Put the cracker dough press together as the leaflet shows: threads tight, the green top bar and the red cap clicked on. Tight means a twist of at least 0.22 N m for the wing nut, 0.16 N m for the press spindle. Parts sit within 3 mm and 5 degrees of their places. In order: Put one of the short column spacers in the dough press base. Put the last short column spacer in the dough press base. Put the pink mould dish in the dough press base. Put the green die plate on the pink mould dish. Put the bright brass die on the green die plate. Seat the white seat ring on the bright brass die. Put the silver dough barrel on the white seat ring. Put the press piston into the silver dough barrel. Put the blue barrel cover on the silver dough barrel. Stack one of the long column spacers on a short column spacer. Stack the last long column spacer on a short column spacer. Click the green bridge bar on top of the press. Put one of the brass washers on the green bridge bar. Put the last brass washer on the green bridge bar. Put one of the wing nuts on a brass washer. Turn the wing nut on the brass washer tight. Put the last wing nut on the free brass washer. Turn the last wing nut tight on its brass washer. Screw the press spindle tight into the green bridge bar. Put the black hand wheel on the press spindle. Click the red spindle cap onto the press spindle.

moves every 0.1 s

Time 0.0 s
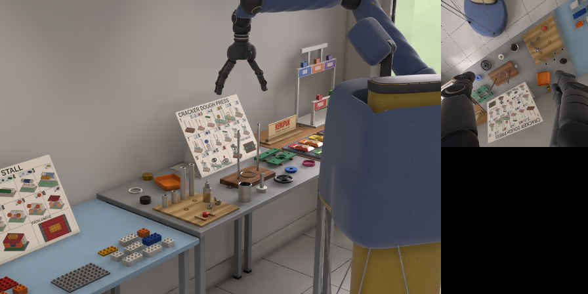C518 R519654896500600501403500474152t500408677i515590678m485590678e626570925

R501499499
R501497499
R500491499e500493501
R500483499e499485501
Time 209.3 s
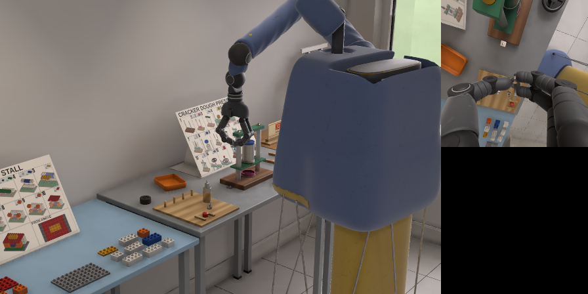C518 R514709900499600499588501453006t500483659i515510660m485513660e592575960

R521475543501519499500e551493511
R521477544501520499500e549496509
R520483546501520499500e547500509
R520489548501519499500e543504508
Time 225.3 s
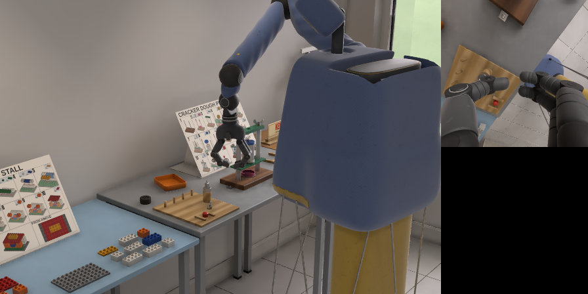C518 R508730878504600499598496480017t500479658i515518660m485519660e564583950

R467529458500501502500e448529477
R466531461500501502500e451531476
R466532467500501503500e458532479
R468532474501502503500e465531482
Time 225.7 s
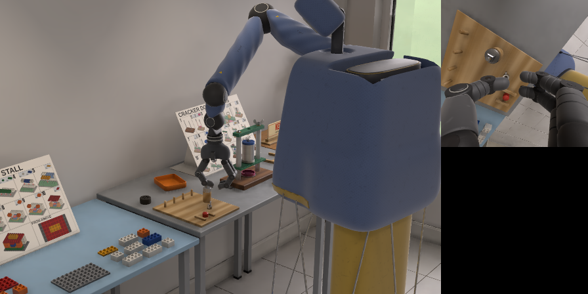C518 R495742864502600499598498479017t500479659i515519660m485519660e542595939

R475525483e475525486
R483517490500501502500e486518492
R492508496500501502500
R498502498
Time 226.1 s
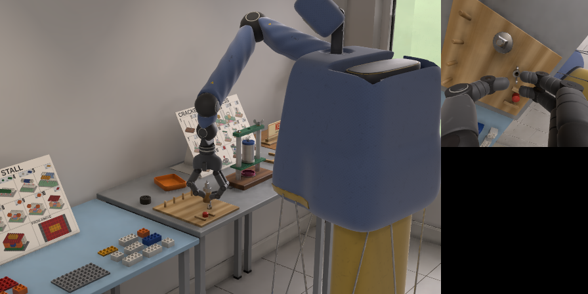C518 R487750859500600500597500477017t500479659i515519660m485519660e534603934

hold
hold
R500505499
R501512499
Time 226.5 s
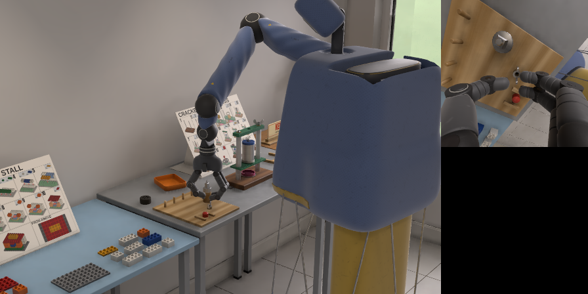C518 R487752858500600500597500477017t500479659i515519660m485519660e534604934

R501518499
R500519499
R500517499
R500512499
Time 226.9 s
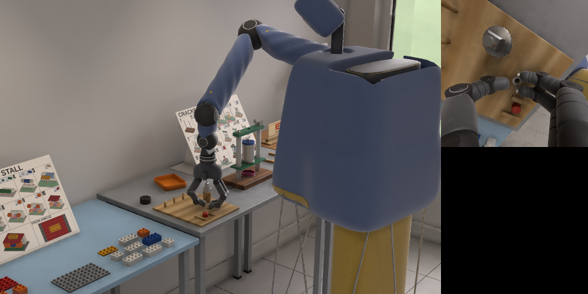C518 R487759859500600500597500477017t500479659i515519660m485519660e532610934

R501506498
hold
hold
Rt500505500i500496500m500496500
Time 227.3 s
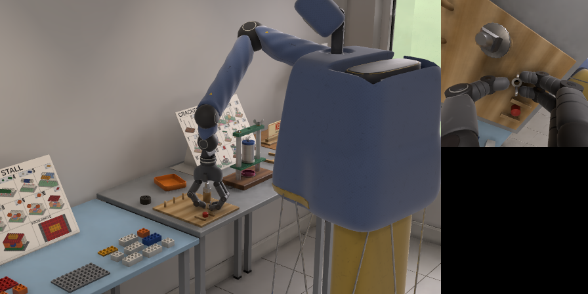C518 R487761858500600500597500477017t500479659i515518660m485519660e531612934

Rt500506500i500495500m500495500
R500500499i500495500m500495500
Rt500499500i500499500m500495500
Rt500500499i500498499m500499499
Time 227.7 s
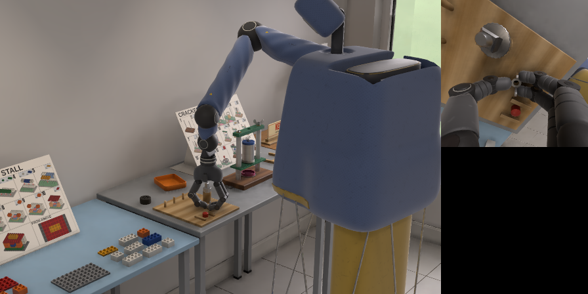C518 R487761858500600500597500477009t500483659i515515661m485514660e532612935

Rt500504497i500496497m500498498
Rt500507496i500494496m500497497
Rt500505498i500496498m500497499
Ri500495498m500497499
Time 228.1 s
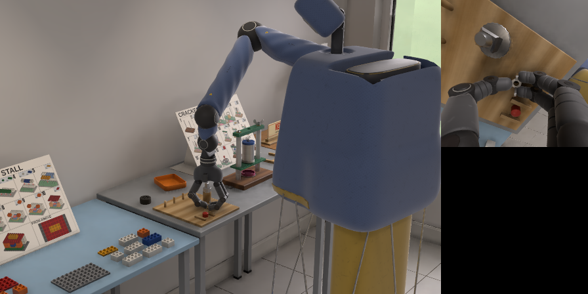C518 R487761858500600500597500477007t500484658i515514659m485514659e531612935

Rt500504498
Rt500505498
hold
hold
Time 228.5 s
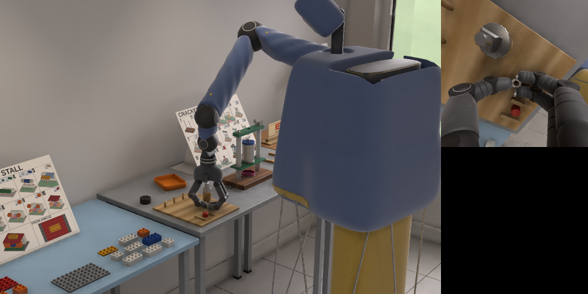C518 R487761858500600500597500477007t500485658i515514660m485514659e531612935

R499489499
R500477499e505482500
R503466503500503500500e512473504
R506458508500507500500
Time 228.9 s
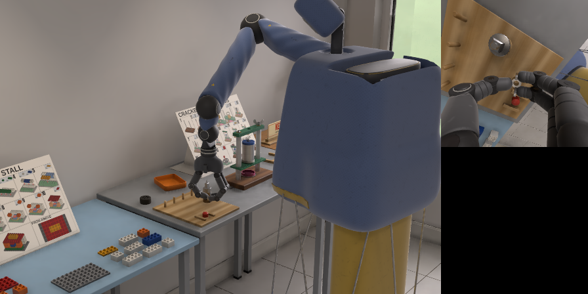C518 R488750860499600500596501473007t500485658i515514660m485514659e534605935

R510455517500511499500t500505497i500494498m500496498
R513456525500513499500t500506497m500495498
R514459532500514499500t500507496i500493497e540472523
R514464537500515499500m500495498e543474523
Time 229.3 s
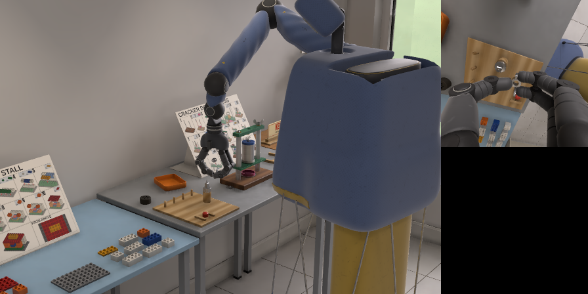C518 R493734870499600500590501457006t500485658i515514660m485513659e549591944

R514468540500516499500t500508496i500493497m500495498
R514470541500516499500
R513471542501516499500
R514472542501516499500e545484517
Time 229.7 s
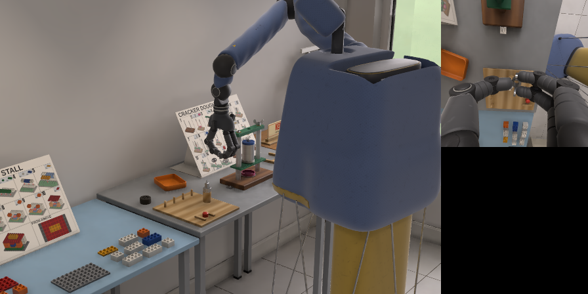C518 R500719891500600500575500434006t500485658i515514660m485513659e570583954

R513471542500515500500e547484515
R513470542500515500500t500506497
R514471543501516499500i500494497m500496498
R515473543501515499500
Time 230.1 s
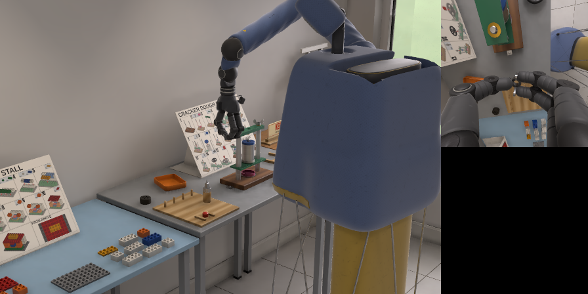C518 R506708908499600500560500420006t500485658i515514660m485513659e591576960

R515479541501514499500i500493497m500495498e538493508
R516485538501513499500i500494497m500496498e533496507
R512492529501509499500i500493497m500495498e525501507
R509497519501506499500t500506497i500494497m500496498e516503505
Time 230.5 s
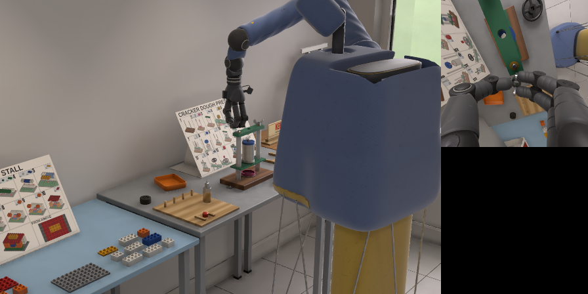C518 R512701925499600500544500410006t500485658i515514660m485513659e606575963

R505499508e507502503
Re501501501
R499499498m500496499
hold
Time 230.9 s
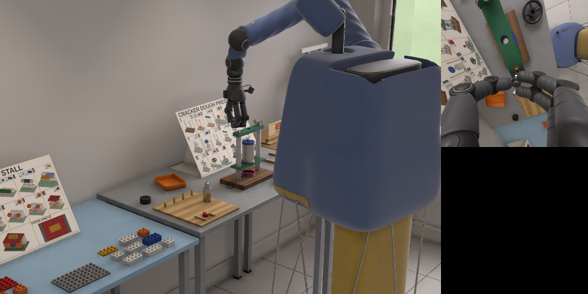C518 R513701928500600500542500409006t500485658i515514660m485513660e608575964

hold
R502499499502500501500
R504500500505500501500
R505501500506500501500
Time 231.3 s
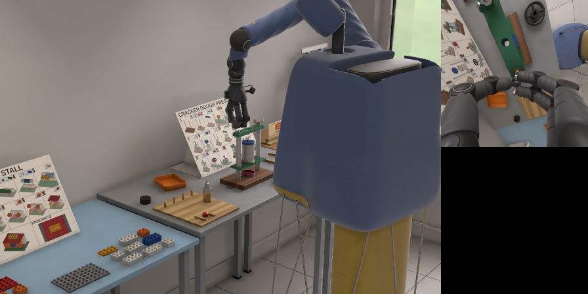C518 R515702928499600505541505409006t500485659i515514660m485513660e608574963

R504501499506500501500
R504501499505500501500
R504501499505500501500
R503502499504500501500
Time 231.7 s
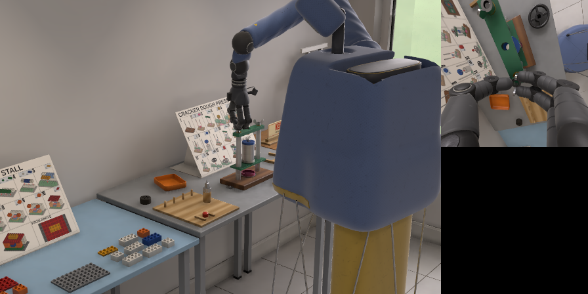C518 R516703929497599512541512410006t500485659i515514660m485513660e607573962

R502502499503500500500
R502502499
R500503499
R500504498
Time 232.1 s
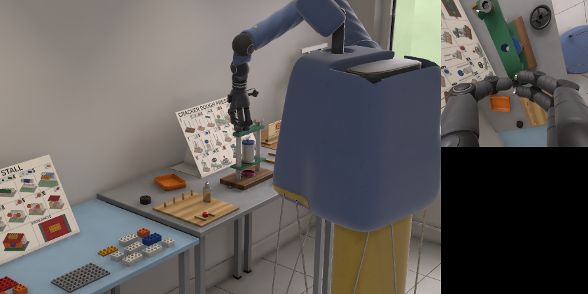C518 R517705929497599514541514410005t500485658i515514660m485513660e605573962

R500504498
R500498499t500506497i500493497m500495498
hold
Ri500492496m500495497
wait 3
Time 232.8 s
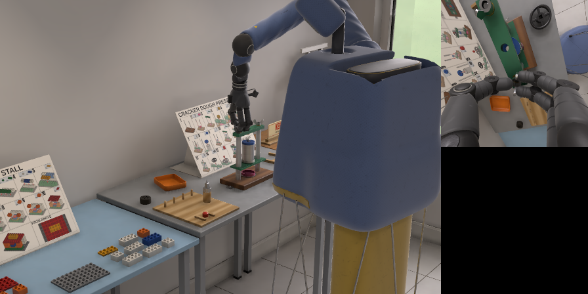C518 R517705929497599514541514410005t500485658i515514661m485513660e605574962

R500499498500520500500
R501500499500541500500t500507496i500491495m500494496e488505500
R501500499501548499500t500509495i500491495m500493496
R501500498501549499500t500510495i500490495m500492496
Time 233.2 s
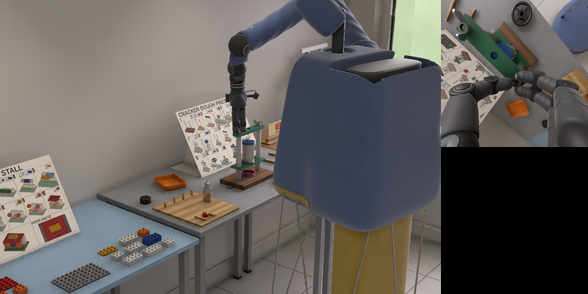C518 R517705929503599514503514401005t500485658i515513661m485513660e601575962

R501500498500550500500t500511494i500489494m500491495e493511503
R501499498500551500500
R501499497501552499500e497513505
R501500497500552499500
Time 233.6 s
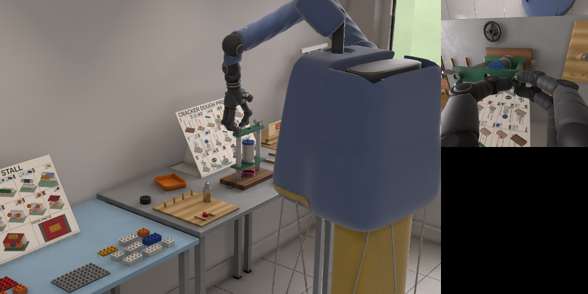C518 R518705929513599507426514434005t500486658i515513660m485513660e599579963

R500500497500551500500e507516509
R500499497500550500500
R500499497500545500500e512515509
R500497497500526500500e507504503
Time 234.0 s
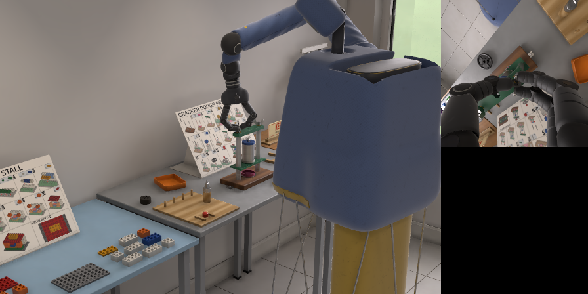C518 R518705928514599497401514494005t500486657i515513660m485513660e602585967

R499495497500508500500e502495498
R499495497500501500500e501495498
hold
hold
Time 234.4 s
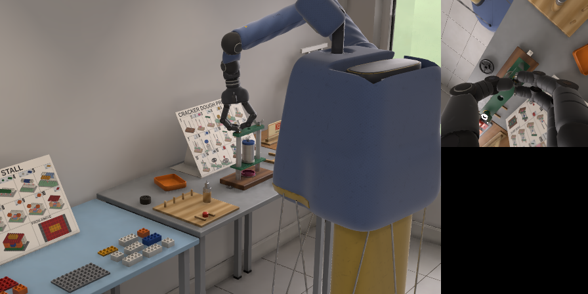C518 R518705928514599495402515510004t500486658i515513661m485513660e603583966

R499497498t500507497i500492495m500493496e501496499
R500498498t500502499i500497499m500498499e501492497
Rt500499500i500501500m500501500e500491496
Rt500497500i500502500m500502500e500492496
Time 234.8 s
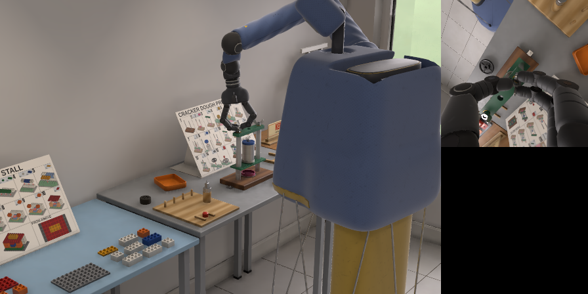C518 R518704928514599495402515510006t500486658i515514662m485514661e602580965

Rt500496500i500503500m500504500
R500499499t500495500i500505500m500505500
Rt500487501i500512499m500514499
R499497499501500501500t500481503i500519500m500520501
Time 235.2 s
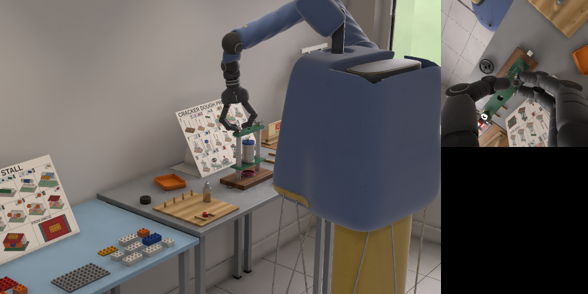C518 R518704928514599495401514509019t500479658i515520661m485520660e602579964

R497487499502501506500t500481509i500524513m500524514
R494478499502501511500t500482516i500520516m500519517
R495478499502500511500m500510512e529495503
R495485498502500510500i500503504e524497503
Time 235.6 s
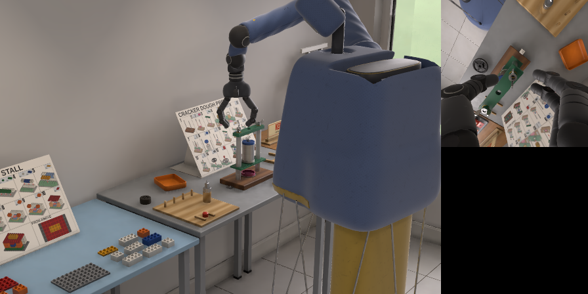C518 R516698928503600497401503510065t500457671i515545675m485545675e611576965

R494493499502500509500e522505506
R494497499502500509500t500499500e521516510
R495500499502500509500e521519511
R496500499502500509500e520515509
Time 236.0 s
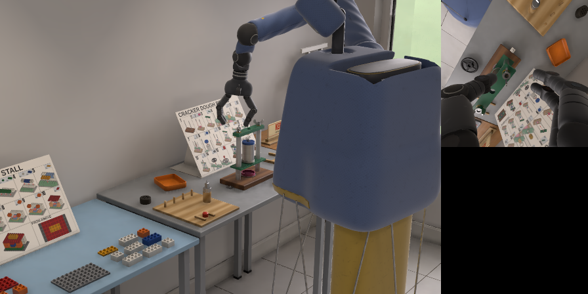C518 R513696929488599501401488510069t500454675i515546676m485545677e620580968

R496500498501500508500e517510506
R496500496501500506500
R492500488501497503500
R486499481500494501500
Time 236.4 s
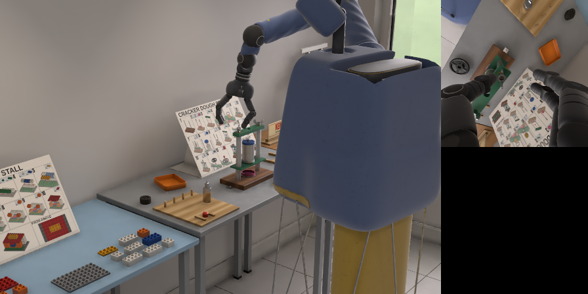C518 R511696927479598502403479508069t500453675i515546676m485545677e622582969

R479499485500493500500
R476499496500494500500
R480499508500494500500e491503500
R488499517500493501500e502503501
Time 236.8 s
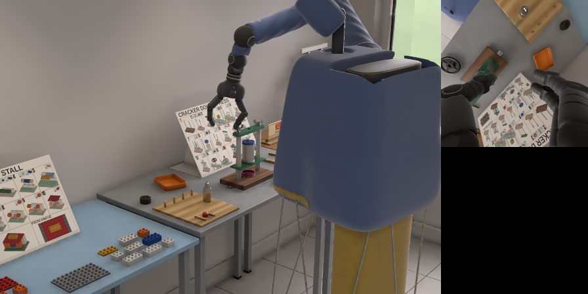C518 R502697925480598500402480498072t500451675i515546676m485545677e614582968

R500499520500493501500
R512499518500493501500t500502500
R522500509500493500500
R526499498500493500500
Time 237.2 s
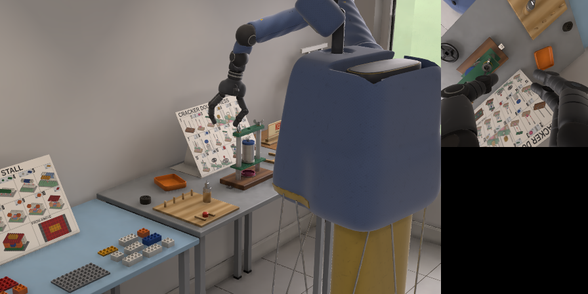C518 R505697932479598497403479488066t500456675i515546676m485545677e621584970

R522499485500493500500t500497500
R514499475500493500500t500496500e507498500
R501499472500494500500t500496500
R489499474500494500500t500497500
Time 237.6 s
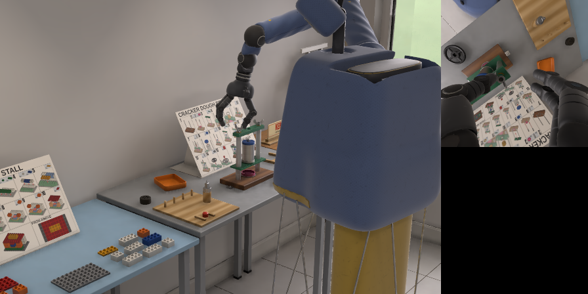C518 R511697924479598495405478478071t500452675i515546676m485545677e624583969

R479499484500493499500
R476499495500493500500t500501500
R480500507500494500500t500503500
R488499517500494500500t500505500e499503501
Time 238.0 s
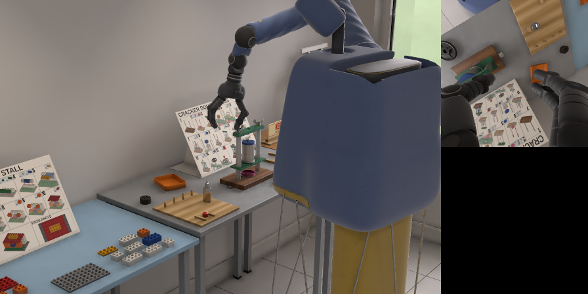C518 R503697921481598494407480469074t500449675i515546676m485545677e615583968

R500499521500493501500t500505500e511503502
R511499520500493501500t500503500e523504505
R522499510500493501500
R526499499500493500500t500498500
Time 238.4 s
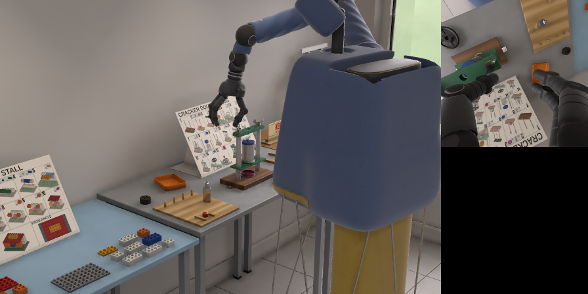C518 R506697928481598491411479459066t500457675i515546676m485545677e622583970

R523499486500493500500t500496500
R515499476500494500500t500495500
R502499472500494500500e492497498
R490499473500493499500t500498500
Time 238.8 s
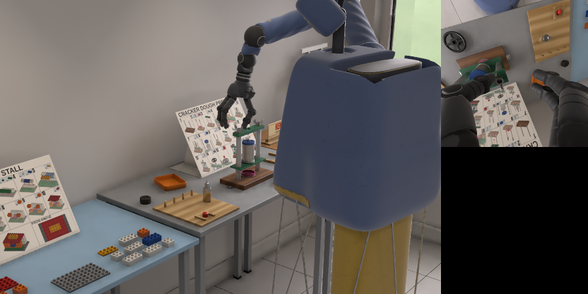C518 R513697922481598490415478451071t500452675i515546676m485545677e624583970

R481499483500493499500
R477499493500494500500t500502500
R485499499t500504500
Rt500505500
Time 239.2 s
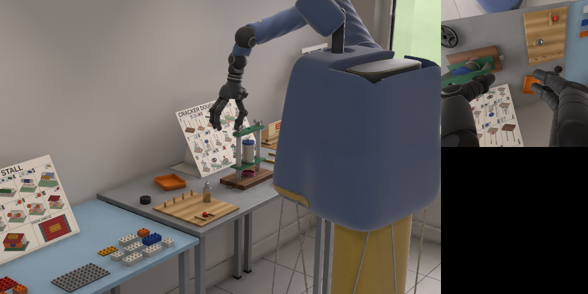C518 R505697917483598488420480444073t500450675i515546676m485545677e615582968

hold
Rt500503500
R499499499500499500500
R495500507500496500500
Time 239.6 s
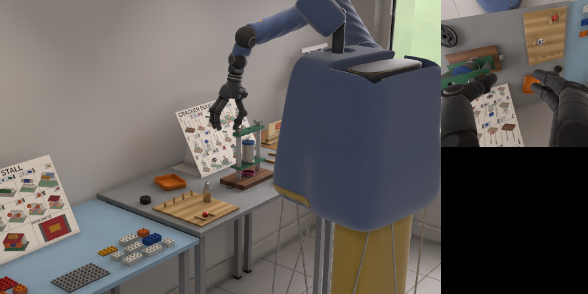C518 R505697917483598488420479443069t500454675i515546676m485545677e615582968

R492500516500494500500e502502501
R500499521500493500500e510502502
R511499519500493500500e519503504
R521499511500493501500t500497501e525503504
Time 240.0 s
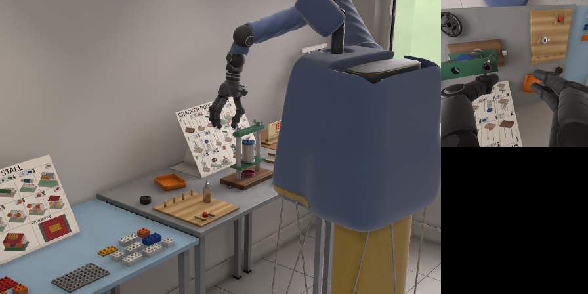C518 R505697925484598486426479436066t500457675i515546676m485545677e619582969

R526500500500493501500t500496501
R523499486500494500500t500495501
R516498476500494499500t500495500
R503498473500493499500
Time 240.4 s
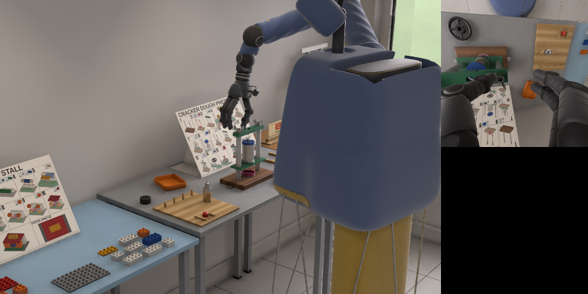C518 R515697921485598485433479429072t500451676i515546676m485545677e626583969

R491499474500493500500e482496497
R482500483500494500500t500502500
R478499494500494500500t500504500
R481499508500493500500t500505500
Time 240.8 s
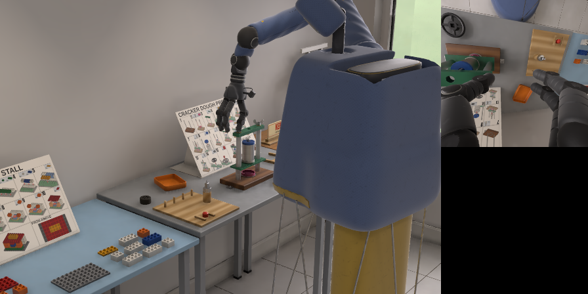C518 R510698914487598484440479423074t500449676i515546676m485545677e616581968

R487499518500493500500t500505499
R499500522500493500500
R512500521500493501500e519502503
R522499512500493501500e525501503
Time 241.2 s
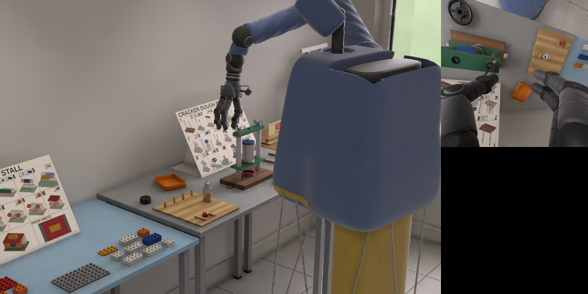C518 R507698921489598482448479417066t500457674i515546676m485545677e618581968

R527498500500494500500t500497501e525501503
R524499487500494500500t500496501e516500501
R517499478500493500500t500496501
R504499474500493499500
